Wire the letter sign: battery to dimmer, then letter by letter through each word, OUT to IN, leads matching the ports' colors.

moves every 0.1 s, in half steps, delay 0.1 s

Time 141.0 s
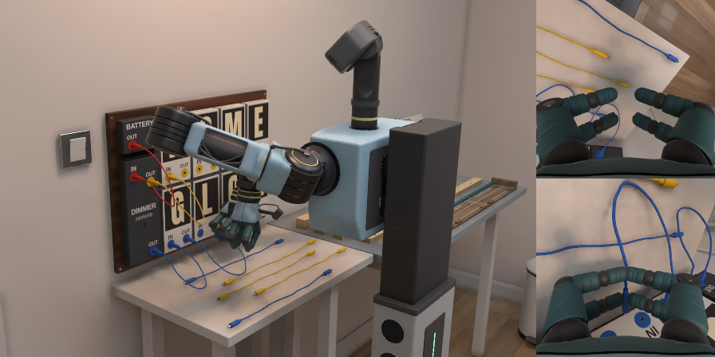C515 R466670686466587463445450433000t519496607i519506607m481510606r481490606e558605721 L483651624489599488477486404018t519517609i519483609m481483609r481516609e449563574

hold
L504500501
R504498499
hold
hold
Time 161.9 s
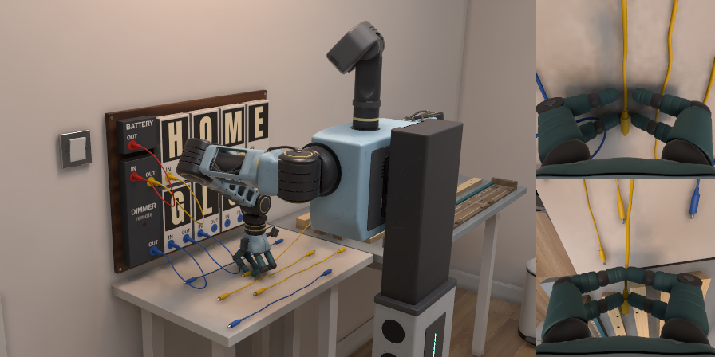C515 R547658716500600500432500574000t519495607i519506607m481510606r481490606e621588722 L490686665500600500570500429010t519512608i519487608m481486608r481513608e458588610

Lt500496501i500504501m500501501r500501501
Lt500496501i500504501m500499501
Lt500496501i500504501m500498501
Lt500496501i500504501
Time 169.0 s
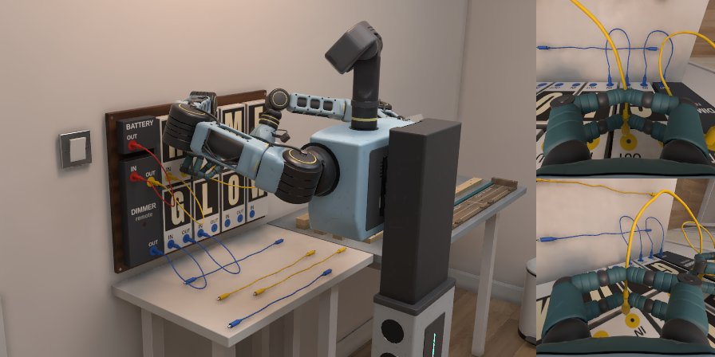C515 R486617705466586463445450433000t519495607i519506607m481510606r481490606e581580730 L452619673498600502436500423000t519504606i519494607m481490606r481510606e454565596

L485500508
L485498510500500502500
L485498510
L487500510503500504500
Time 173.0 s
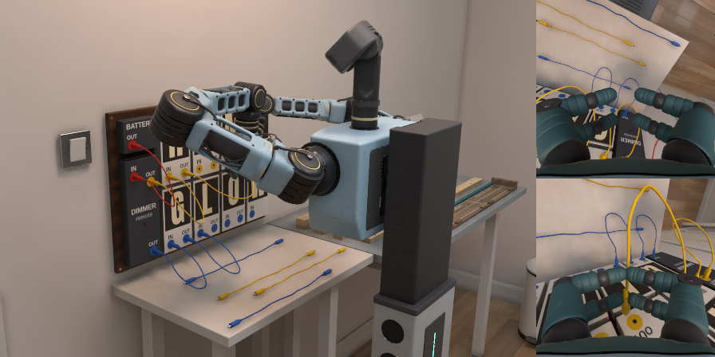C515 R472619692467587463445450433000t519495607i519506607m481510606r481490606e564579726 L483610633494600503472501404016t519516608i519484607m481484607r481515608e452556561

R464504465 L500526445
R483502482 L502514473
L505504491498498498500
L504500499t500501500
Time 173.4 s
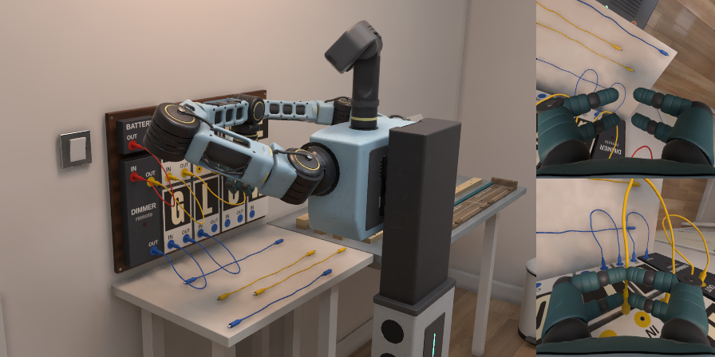C515 R465620686467587463445450433000t519495607i519506607m481510606r481490606e559579724 L483614624495600502478501402017t519516609i519484608m481484608r481516609e452560555

hold
hold
hold
hold
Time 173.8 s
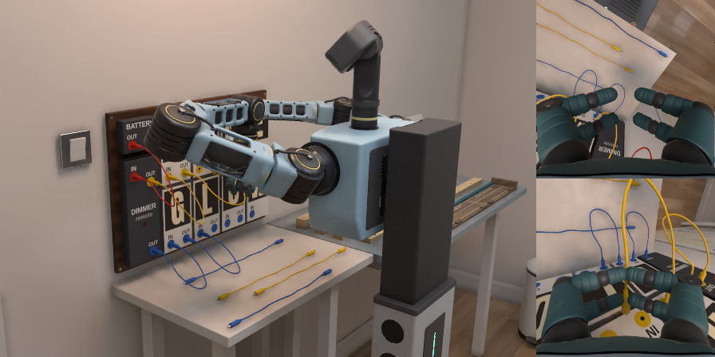C515 R465620687466586463445450433000t519495607i519506607m481510606r481490606e559579724 L483614625496600502479501402018t519517609i519483609m481483609r481517609e452560555

R504498499 L504500499
hold
hold
hold
R496496486
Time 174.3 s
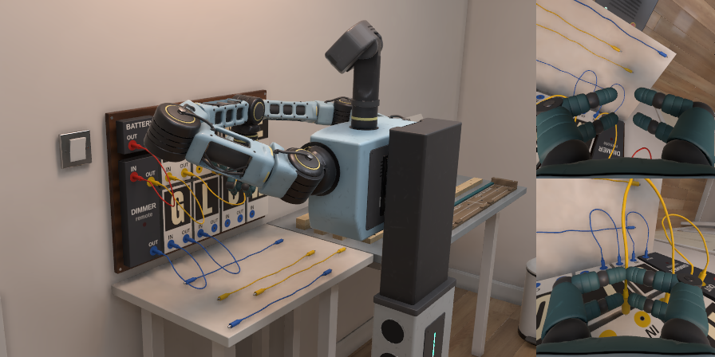C515 R466620687466586463445450433000t519495607i519506607m481510606r481490606e559579724 L483614625496600502479501402018t519517609i519483609m481483609r481517609e452560555

R488492478
R480490475
R473490480
R474492492
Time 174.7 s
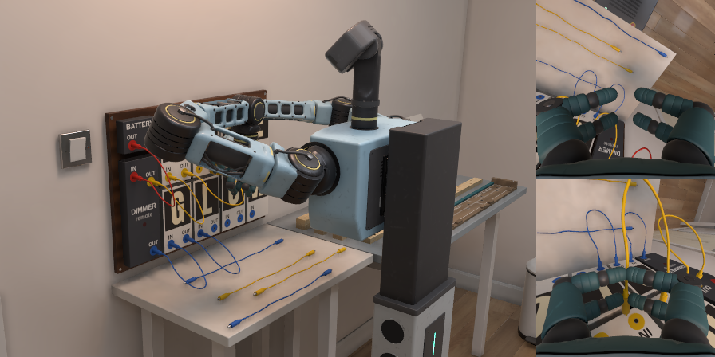C515 R463619684467587463445450433000t519495607i519506607m481510606r481490606e555579722 L483614624496600502479501402018t519517609i519483609m481483609r481517609e452560555

R478494499
R485496506
R487498510
R488498512502500502500
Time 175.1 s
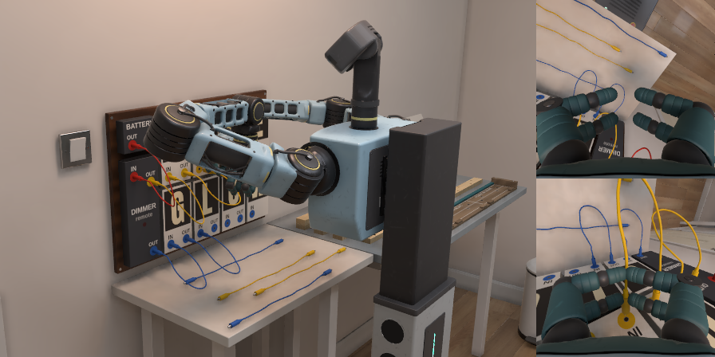C515 R459619684467587463445450433000t519495607i519506607m481510606r481490606e552579720 L483614624496600502479501402018t519517609i519483609m481483609r481517609e452560555

R488500512
R488500512503502504500
R488500512503502504500
R486500514503502504500
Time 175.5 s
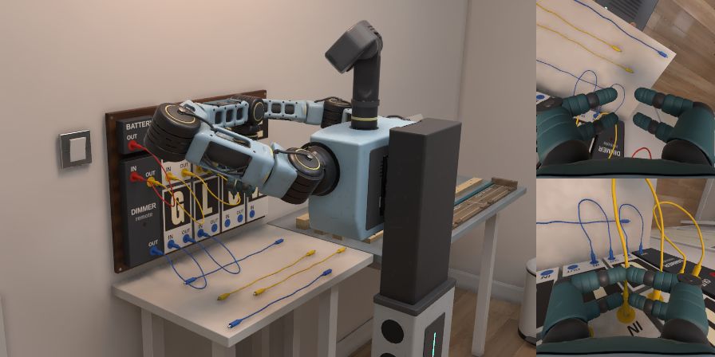C515 R457619685466587464446450432000t519495607i519506607m481510606r481490606e550579719 L483614624496600502479501402018t519517609i519483609m481483609r481517609e452560555

R482500517503502504500
R484500517
hold
Rm500481483
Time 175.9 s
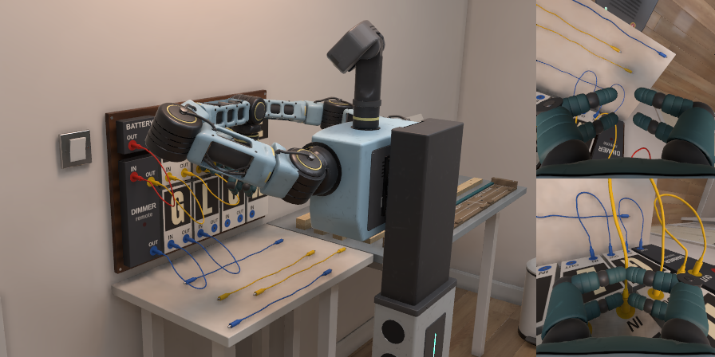C515 R455618687464586465446450432000t519495607i519506607m481510606r481490606e550579718 L484614624495600502479501402018t519517609i519483609m481483609r481517609e452560555

hold
hold
R501500504m500481482
R506500497t500513488e507490503
R507500495t500508492i500486487m500486488r500514488
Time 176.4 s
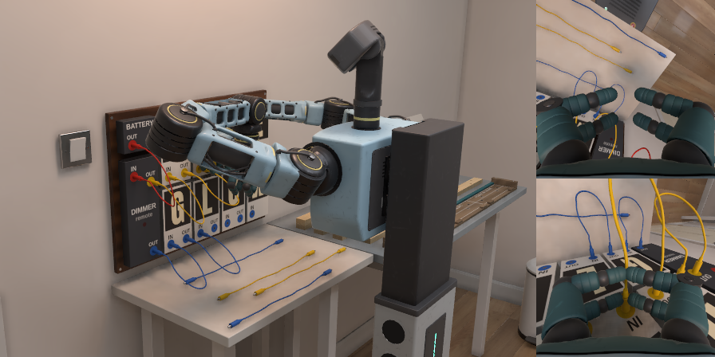C515 R455618687463586465446450432000t519495607i519506607m481510606r481490606e550579719 L484614624496600502479501402018t519517609i519483609m481483609r481517609e452560555

Rt500497499i500499497m500498498r500503498
Rt500488501i500510501m500507502r500493502
Rt500487502i500513502m500508502r500492502
R504498497t500488502i500513503m500509502r500491502
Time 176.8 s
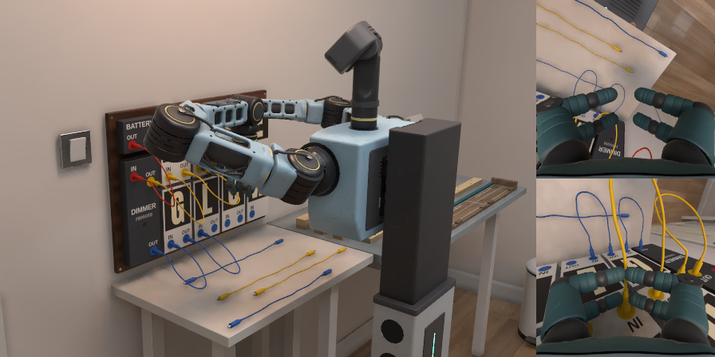C515 R455619686464586465446450432005t519488607i519509607m481513607r481487607e551578719 L483614625496600502479501402018t519517609i519483609m481483609r481517609e452560555

Rt500496501i500507502m500506502r500495502
Ri500502501m500502501r500498501
Rt500495500i500506500m500506500r500494500
R505492503m500505500r500495500
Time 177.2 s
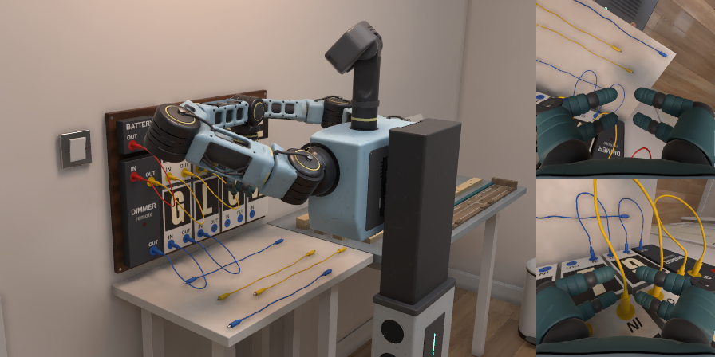C515 R456619686464586465446450432021t519481609i519519609m481519609r481481609e551578719 L483614624496600502479501402018t519517609i519483609m481483609r481517609e452560555

R509484505
R519468507i500502500
R535458507500502500500t500505500i500495500m500495500r500505500
R568458495501514494500t500505500i500495500m500495500r500505500
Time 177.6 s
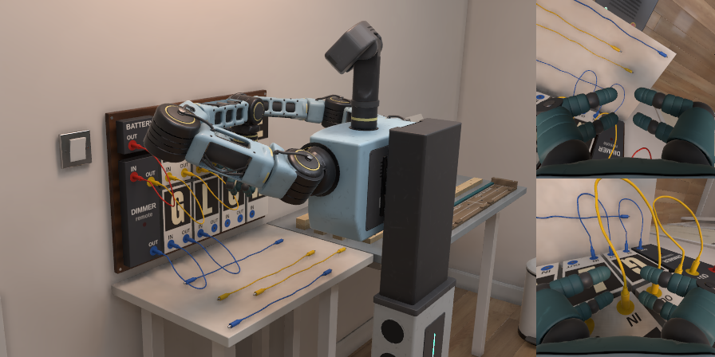C515 R457615687464586465446450432032t519476609i519524609m481524609r481476609e553576720 L483614624496600502479501402018t519517609i519483609m481483609r481517609e452560555

R599464483500528488500t500505500i500495500m500495500r500505500
R619470471500540484500t500501499i500497499m500497499r500503499e586466531
R626476466500544484500t500506496i500490494m500490494r500510494e585462523
R621488459499544482500t500503499i500496498m500496498r500504498
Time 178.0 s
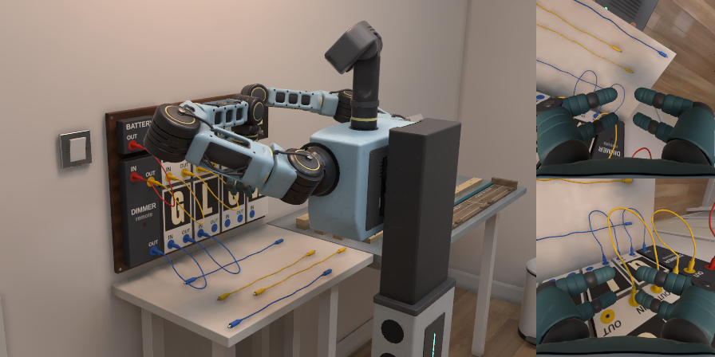C515 R473609685463589472432454443021t519481608i519519609m481519609r481482609e567571726 L483614624496600502479501402018t519517609i519483609m481483609r481517609e452560555

R614500454499544482500t500506497i500491495m500491495r500509495
R605510449497544480500t500499502i500503503m500503503r500497503
R601518446497544480500r500496503
R596524443499542480500t500497503e526478498
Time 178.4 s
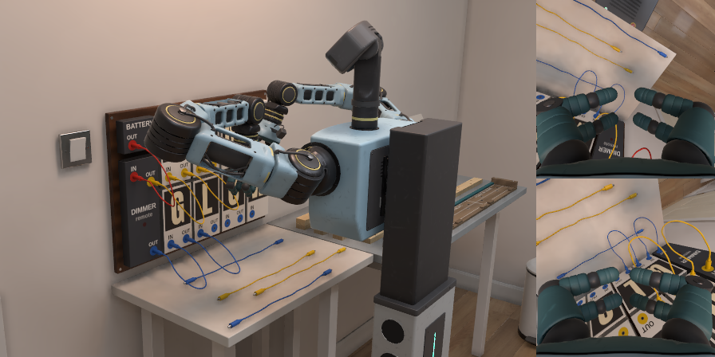C515 R493609677466592481416461463011t519485607i519513606m481513606r481487606e577567727 L483614625496600502479501402018t519517609i519483609m481483609r481517609e452560555

R594528441499542482500e517476495
R587526446499540482500e511476494
R574522454500534484500
R550514470498522490500
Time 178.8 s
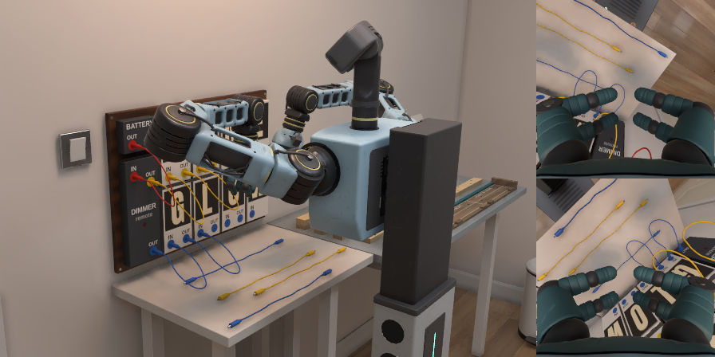C515 R508614668471595488406470486017t519483609i519517609m481517609r481483609e580563726 L483614624496600502479501402018t519517609i519483609m481483609r481517609e452560555

R526508484499512494500
hold
hold
hold
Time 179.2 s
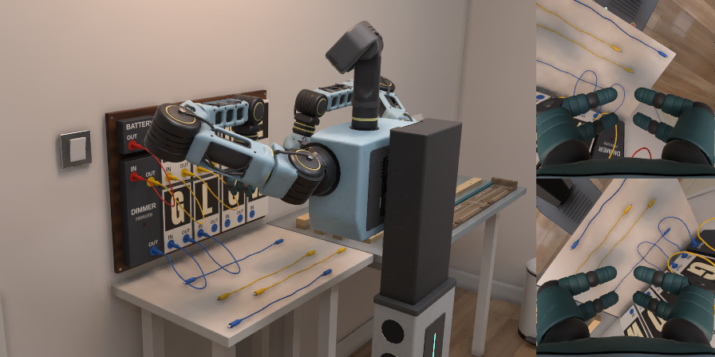C515 R513615665474596490404473493017t519483609i519517609m481517609r481483609e580562726 L483614625496600502479501402018t519517609i519483609m481483609r481517609e452560555

B500499500
B499492500
B498479500
B497464500
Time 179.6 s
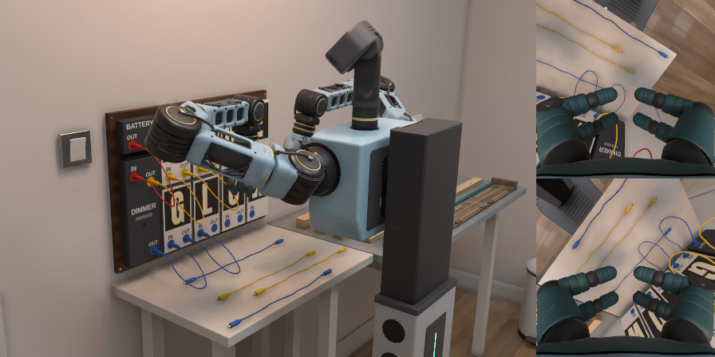C515 R514615667474596490404474493017t519483609i519517609m481517609r481483609e583562729 L485615626496600502479501402018t519517609i519483609m481483609r481517609e455560558

B496453500
B496447501
B496446501
B496449500
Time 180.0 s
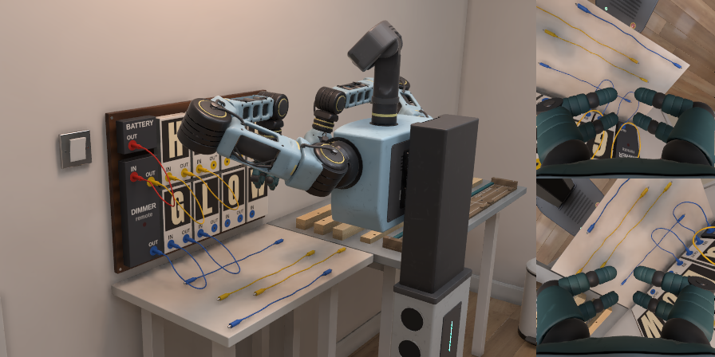C515 R531615685474596490404473493017t519483609i519517609m481517609r481483609e598563745 L502614644495600501479500402018t519517609i519483609m481483609r481517609e470560574

B496457500
B497470500
B498485500
hold
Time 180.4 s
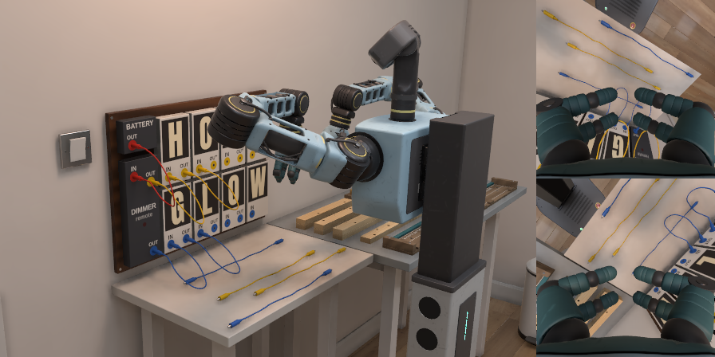C515 R541615695473596489404473493017t519483609i519517609m481517609r481483609e607562755 L512614655495600501479500402018t519517609i519483609m481483609r481517609e480560584

hold
hold
hold
hold
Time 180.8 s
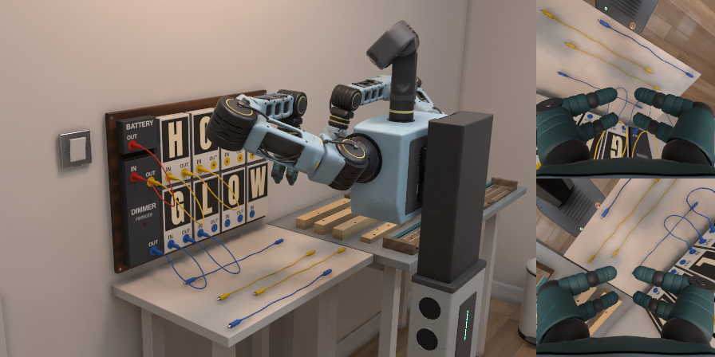C515 R540615694474596490404473493017t519483609i519517609m481517609r481483609e607562755 L510614653496600502479501402018t519517609i519483609m481483609r481517609e480560584

hold
hold
hold
hold
